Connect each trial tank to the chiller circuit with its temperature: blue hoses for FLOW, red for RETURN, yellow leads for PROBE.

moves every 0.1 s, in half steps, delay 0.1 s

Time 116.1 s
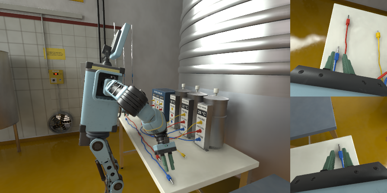C510 R538619404521582447407500462024e493525383 L452619621483582555595500530024e427540652

hold
hold
R498508504498500500500 L498508498
R495518508 L498518496500498500500
R495528508 L499528494
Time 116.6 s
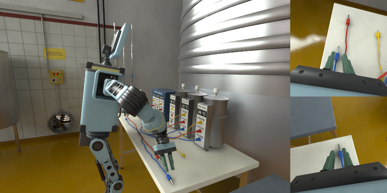C510 R538620405522582447407500462024e494525383 L451620621483582555595500530024e427541651

R495534508500498500500 L501534494
R498538504 L500536498
R500534502 L500532500
R500524500 L500524500
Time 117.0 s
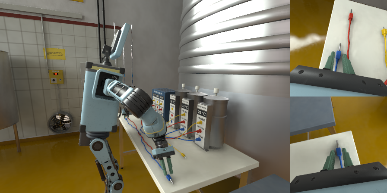C510 R537627406522582447408500462024e498528387 L451627620482582554595500531024e429545650

R500514500 L500514500
R500506500
hold
R500500500500500500476 L500500500500498500476
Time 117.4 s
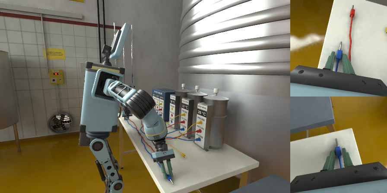C510 R537631406522582447408500462024e500529388 L451631620482582554595500531024e429546649

hold
hold
hold
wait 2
R502480502 L500486500
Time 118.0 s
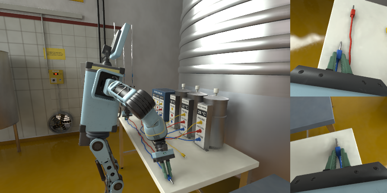C510 R537631406522582447408500462015e500529388 L451631620482582554595500532015e429547649

R503458506 L504470500500502500500
R508434519500494500500 L512450503500508500500
R513418532500488500500 L519438506500516500500e496460514
R519414544500484500500 L525436509500522500500
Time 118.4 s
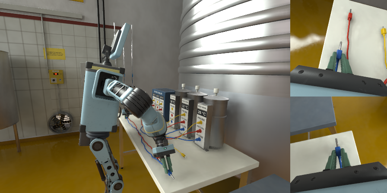C510 R538619409524582448409500459015e495525384 L453622620484582555596500527015e428541651

R524420555500480502500 L531438511500524500500
R527426563500476502500 L535444512500524500500
R527430569500476500500 L537448512500526500500
R528436575500476500500 L539452510500526500500
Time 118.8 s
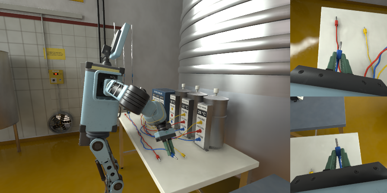C510 R543604420530582452416500446015e496523384 L459611622493582556599500512015e427535653

R528442579500474500500 L539456510500524500500
R527446583500472500500 L541458513500524500500
R525448585500472500500 L541460513500526500500
R525452587500472500500 L541462513500526500500
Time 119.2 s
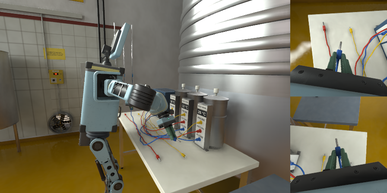C510 R548590437539582459428500431015e504522390 L468600625504582557600500492015e425528654

R524458589500472500500 L541464513500524500500
R522462593500470500500 L543466513500524500500
R520464595500470500500e550482556 L543468511500526500500e492474503
R517468598502470502500e548480560 L543470511500526498500e492474503
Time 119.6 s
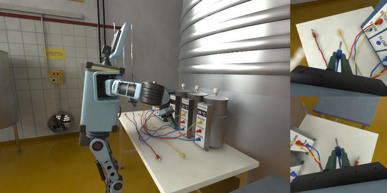C510 R553580457548582468445499416015e515520400 L477592628515582555596500473015e423523655

R515472600502470502500e546484561 L543470513500524498500
R513478600500470500500e541488565 L545472513500524500500
R513482602500468500500e537490566 L545474511500526500500
R511488604502468500500e535490568 L547476511500526500500
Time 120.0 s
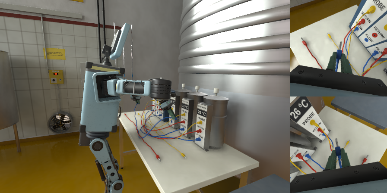C510 R557574479553582479466499406015e525516414 L487586630526582551589500455015e421518656

R505496603502470500500 L547480511500526500500
R503496603502472500500 L551480512500526500500
R503498605502472500500 L551482512500524500500
R499510604500470500500 L553490512498524500500
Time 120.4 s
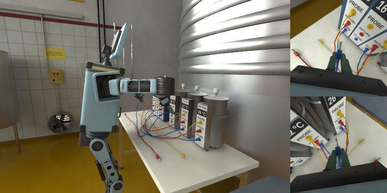C510 R558572502556583493488499401015e532515430 L498581633535582545578500438015e421516656

R497516602500472500500 L555498512498526500500
R493522600502472500500 L555508512500526500500
R491528600502474500500 L551520510500526498500
R490536595502476500500 L546532507500526498500
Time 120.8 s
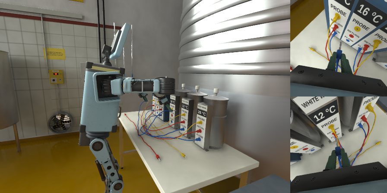C510 R557576525556583505510499400015e536517447 L510581635543583537565500424015e423516655

R488542593500476500500 L540544506500524500500
R488550587500476500500 L532556503500524500500e519512494
R487558583502478500500 L526562501500526500500
R488564575502484500500 L522566500500524500500
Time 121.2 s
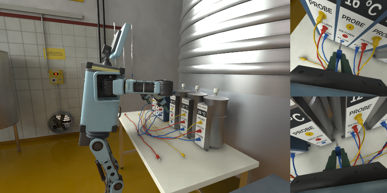C510 R554585546554583515528499404015e536522463 L519590637549582528549500413015e427518654

R489574567500490500500 L518572500500518500500
R495578560 L516568504500510498500
R499582550 L516566504
R504582535 L516562504
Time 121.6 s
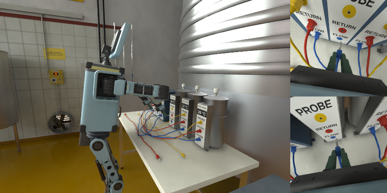C510 R552601562552583520536500407015e532532477 L523605637553582521537500407015e431524653

R510574523 L514554504
R509550511 L510536503
R506526503 L506518503
R502512500 L502506500
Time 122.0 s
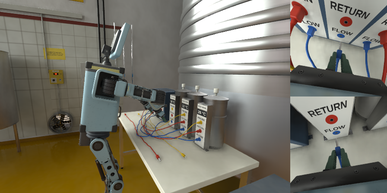C510 R553616568552583520536500407015e528541485 L526617638553582521537500407015e436531651

R502506498 L500504500
hold
hold
R500500500
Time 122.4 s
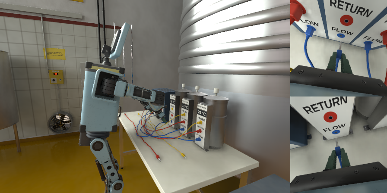C510 R554618568552583520536500407015e527542485 L527618638553582521537500407015e436531650

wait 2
R508498499 L505498507500500502500
R518498500500500498500 L513498513
R522498502 L517498514
R518500504502500498500 L517500510
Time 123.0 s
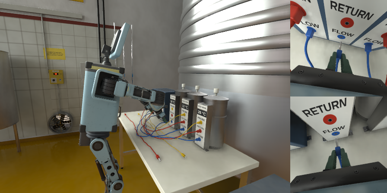C510 R556617568553583520536500407015e527542485 L528618639552583521537500407015e438531650

R513500506 L515500508
R514500504 L513500506
R513498506 L513500506e515492496
R515498506 L513500506e517492496
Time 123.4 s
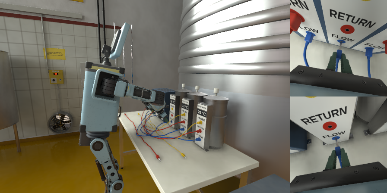C510 R559617569553582521536500407015e527542486 L531618641552583521537500407015e440531649

R513500506 L515500506e513498495
R510500505 L510500505
hold
R504500500 L504500502500500500500
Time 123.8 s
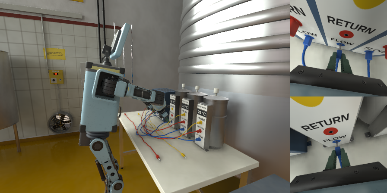C510 R562617570553582521536500407015e527542487 L534618642552583521537500407015e442530648

hold
hold
R508500503 L508500503
R513500506 L513500506
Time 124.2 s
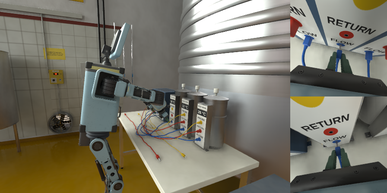C510 R562617570553582521536500407015e527542487 L534618642552583521537500407015e443530648

R519500506 L519500508
R521500508500500498500 L521500508500500498500
R525500509500500496500 L525500509500500496500
R531502511503500494500 L531500511503500494500
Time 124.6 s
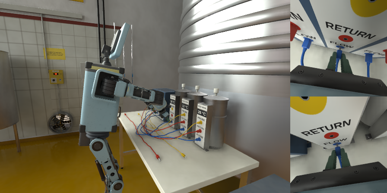C510 R564617571553582520536500407015e526542489 L536618643552583520537500407015e445530647

R535502514 L537500514
R533502512 L535500514
R531500511 L531500511
R535500512 L533500512
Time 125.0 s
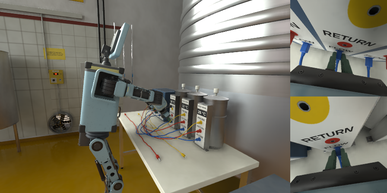C510 R566617572554582520536500407015e525543491 L539618644552583521536501407015e447530646

R533500512 L533500512
hold
R525502509
hold
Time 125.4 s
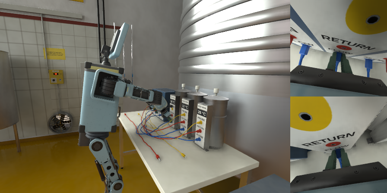C510 R568617572553582520536500407015e524543491 L540618645552583521536501407015e448531645

hold
R519502506 L517500506
R514502504 L512500503500498496500
R506500501502500498500 L506500501500498498500
R500500500500500500500 L500500500
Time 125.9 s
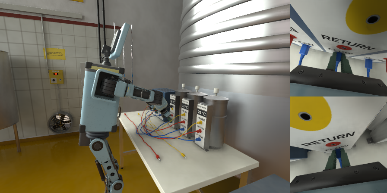C510 R568617572554582521536500407015e525543491 L540618645552583521536501407015e448530645

R498500498 L496498498498498500500
R496500498 L494498497
hold
hold
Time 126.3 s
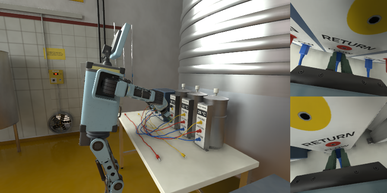C510 R568617572554582521536500407015e525542490 L540618645552583521537500407015e447530646

R494500497500502502510 L494500497500500500510
R494500497500502502509 L494500497500500500509
R496500498500500500500
R500498500
R496490498 L496490498
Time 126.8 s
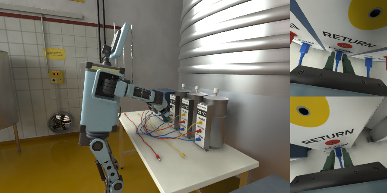C510 R567617572553582521536500407024e525543490 L539618644553583521536500407024e446530646

R487476494 L487476494
R476456479500502500500 L474454495500496500500
R464440460500508500500 L460436496500490500500
R464436440500516500500 L450426499500484500500
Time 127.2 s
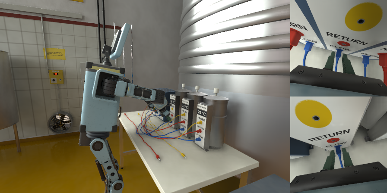C510 R564612570553582520536500407024e528539486 L536613643552583521538500407024e443527648

R466444424500524500500 L443430506500476500500
R469456414498530500500 L438438511500470500500
R472464410498534500500 L434446515500468500500e454474515
R474472409500536502500 L434454517500466502500
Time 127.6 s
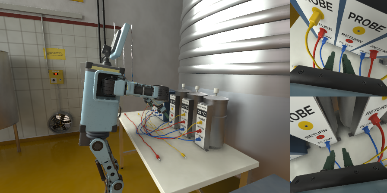C510 R556600554556582511520500402024e533532474 L524598644548582530553500415024e431521653

R476480409500536502500 L432462517500466502500
R478484411498536500500 L432468519500466500500
R477488413498536500500 L431476521500468500500
R477490415498536500500 L432480519500468500500
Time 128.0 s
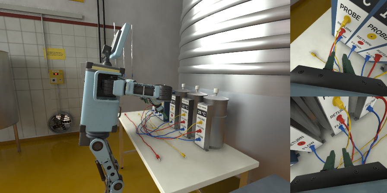C510 R551595532557582495490500400024e536530460 L507588649538582542575500434024e418517656

R479494415498536500500 L434484519500468500500
R479496415500536500500 L434488519502468500500
R477498417500536500500e498488460 L432492519502466502500
R477500419498536502500e500470468 L430496518500466502500
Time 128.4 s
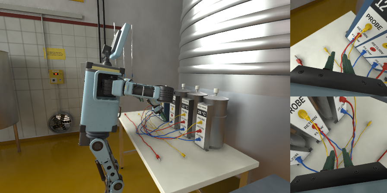C510 R546593516554582481467501406024e536530452 L493585652528582550587500451024e411518657

R478500421498536500500e500468466 L430500518500468500500
R476504421500536500500e498474464 L430508518500468500500
R475506419500536500500e496476459 L430510518500468500500
R475508417500534502500e491490453 L430514516500468500500
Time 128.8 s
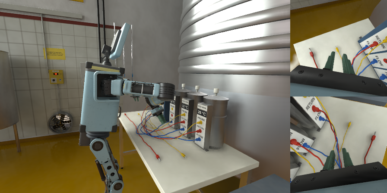C510 R541594498547582467443500418024e535524444 L478585657515582555597500475024e402518657

R475510417500534502500 L430520516500468500500
R475514415498536500500 L430526516500468502500
R473518415498536500500 L432534515502466502500
R471524412500534500500 L434544515502466500500
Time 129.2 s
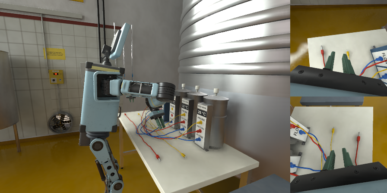C510 R536596479537582456423500436024e533524432 L462589660501582557600500499024e393520656

R472532410500534500500 L436552513500468500500
R471540414500532500500 L443564510500470500500
R472552421498530500500 L453576509500470500500
R477562435498522500500 L465578506500476500500
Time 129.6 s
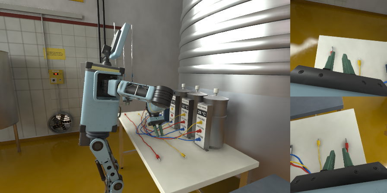C510 R530603459524582448409500458024e526528417 L448601663486582555597500524024e389522655

R487566454500510500500 L479574504
R493556473 L490560501500498500500
R497536490 L496536500
R498518498 L500518500
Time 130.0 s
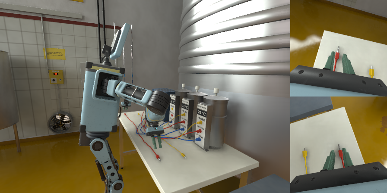C510 R526616449518582446405500468024e522533411 L443617664480582554594500534024e395526656

R500508502
L500502500
hold
R500500500
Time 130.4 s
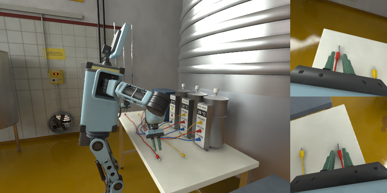C510 R526619448519582446405500468024e522534411 L443619664480582554594500534024e396526656

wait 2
R500508502500498500500 L500508502
R500518504 L500518502
R499528506500496500500 L500530500
R499536506500496500500 L500536500
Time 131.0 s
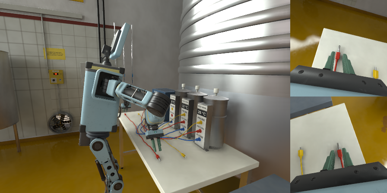C510 R526621449519582446406500467024e522536412 L442621664480582554594500534024e397527656

R498538504 L500538502500498500500
R500534502500498500500 L500534500
R500524500 L500524498
R500512500 L500514500
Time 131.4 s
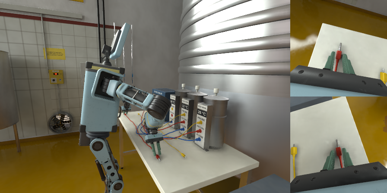C510 R526629450520582446406500465024e523540416 L442629664480582554594500535024e402530656

R500506500
hold
hold
R500500500500500500476 L500500500500500500476
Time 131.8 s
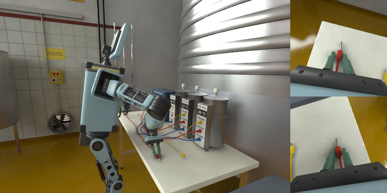C510 R526631450520582446407500464024e523541416 L442631664480582553594500535024e403531656

hold
hold
hold
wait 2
R502480502 L504482500
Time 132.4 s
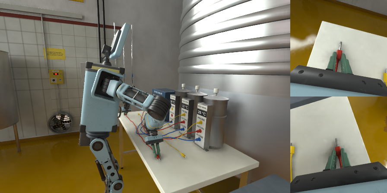C510 R526631450520582446407500464015e523541416 L442631664480582554594500535015e403531656

R505458507500498500500 L508460499500502500500
R514434522500490500500 L520438500500514500500
R522420537500480500500 L532426500500526500500
R531418550500472500500 L542426501500530500500
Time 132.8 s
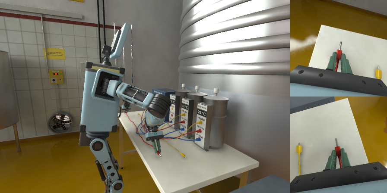C510 R527622452522582447408500461015e523537415 L445623664482582554595500531015e399528656

R536426558500468502500 L548432499500532500500
R537432566500466502500 L553440498500532500500
R537438568500464500500e524462539 L553446498500532500500
R535444570500464500500 L553450498500532500500
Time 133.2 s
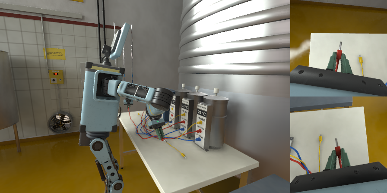C510 R535605464533582454420499441015e527529419 L455607664496582557600500507015e394524656

R532448572500464500500 L553452496500534500500
R532454574500466500500 L555456492500534500500
R530458574502466500500 L555458492500532500500
R528460574502464500500 L555460492500532500500
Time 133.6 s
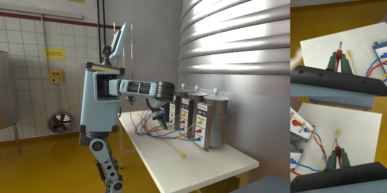C510 R542593480545582464439499421015e532522428 L467597663511582556598500481015e393522656

R526462575500464500500 L555462490500532500500e510486503
R526466579500464500500 L556464488500532500500e518488502
R523470581502466500500 L556466486498532500500e516488502
R521472583502466500500 L558468484498534500500
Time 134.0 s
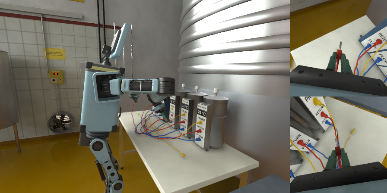C510 R548585497552582478463499407015e534516437 L479588661524582552591500458015e396520656

R519474585502464500500 L560470482500534500500
R515480586500464500500 L561474478500532500500
R512482590500464500500 L563474477500532500500
R510488594502464500500 L563478475500532500500
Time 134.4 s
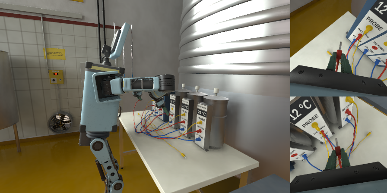C510 R552580516556582493489499401015e536512447 L492582657536582544577500436015e401518657

R507494597502464500500 L564484469498534500500
R503502601502466500500 L566492463498534498500
R499512602502466500500 L567502459500532498500
R493526600500468500500 L563522455500532500500e557496496
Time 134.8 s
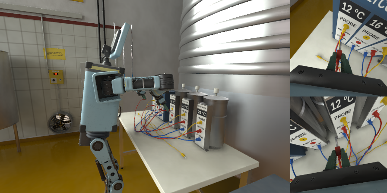C510 R553578538556583508515500401015e536512459 L507578650546582533558500419015e410517657

R492536596500472500500e492520570 L560540452500530500500
R493552586502482500500e488530569 L551558457500524500500
R498562572502492500500 L542570468500514500500
R504572553 L532576481500506500500
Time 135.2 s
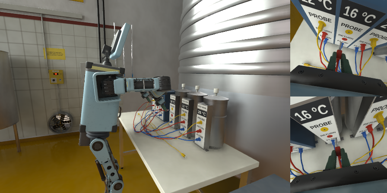C510 R552586559553583519535500406015e534517475 L520586640552582522539500408015e423517655

R510568535 L527566493
R510550517 L518544500
R508528505 L510524501
R504510500 L504508502
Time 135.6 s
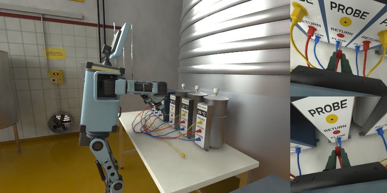C510 R553600568552583520536500407015e531526484 L526600637552583521536500407015e431523653

R502504500 L500504500
hold
L500502500
hold
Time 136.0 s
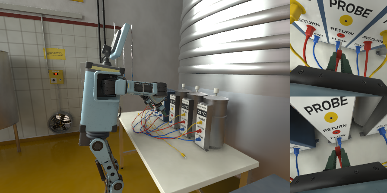C510 R554601568552583520536500407015e531527485 L527602638553582521537500407015e432524653

hold
hold
R510502499 L505500507
R520502498 L513500513
R522502500 L517500514
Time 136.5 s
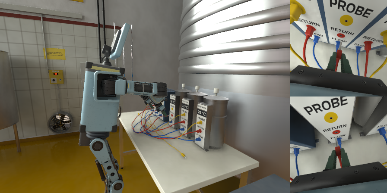C510 R554601568552583520536500407015e531528485 L527602638553582521537500407015e432524653

R520500502500500498500 L517500512
R514500504 L513500509
R514500504 L511500505
R513500506 L514500504
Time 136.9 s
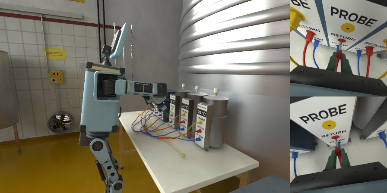C510 R559602568553582520536500407015e531528485 L530602641553583521537500407015e435524652

R515500506 L515500506
R515502506 L515500506
R511502505 L510502505
R506500503 L504500502
